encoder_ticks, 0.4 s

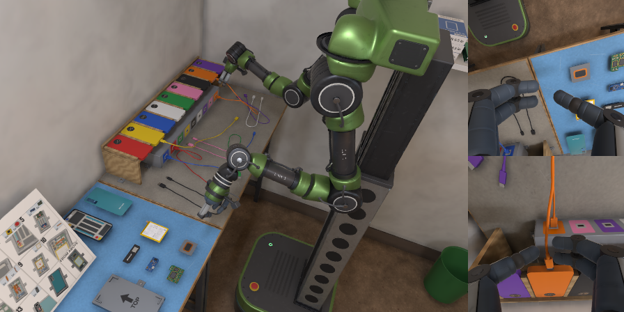R joints 18 18 86 -32 -73 -105, 627 -444 121, 33 2 -94, -7 100 -1, 16, tips 0 -17 130, 12 16 131, -12 16 130. L joints 12 -26 133 -33 -81 -123, 328 333 121, 8 1 -100, 34 94 3, 19, tips 0 18 129, 12 -17 131, -12 -17 131. Torso joints 749. Base. Camera 67 1012 1063, 22 -70 -68, -92 -38 9
2258,2249,3031,1687,1220,857,16,0,-17,130,12,16,131,-12,16,130,2188,1756,3559,1674,1131,650,19,0,18,129,12,-17,131,-12,-17,131,749,0,0,2048

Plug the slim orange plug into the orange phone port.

2255,2228,3054,1718,1300,763,16,0,-17,130,12,16,131,-12,17,131,2188,1756,3559,1674,1131,650,18,0,18,130,12,-18,131,-12,-17,131,749,0,0,2048
